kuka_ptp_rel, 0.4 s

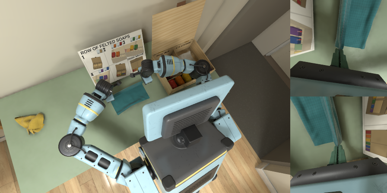R joints 129 19 -93 87 95 -89 -22, 551 -61 915, 5 0 -100, 100 -1 5, 2. L joints 132 40 -96 98 -84 86 143, 549 194 918, 7 -3 -100, -99 8 -7, 2. Torso joints 343. Base. Camera 225 214 1868, 22 -23 -95, -48 -87 10

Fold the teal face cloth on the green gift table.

R: PTP_REL {A1 0.31, A2 2.03, A3 -1.22, A4 7.61, A5 -0.09, A6 1.35, A7 5.42}
R: GRIP(3.7)
L: PTP_REL {A1 -0.25, A2 3.15, A3 -0.32, A4 8.04, A5 -1.34, A6 -1.03, A7 4.42}
L: GRIP(3.5)
SET_torso({t1 -3.7})
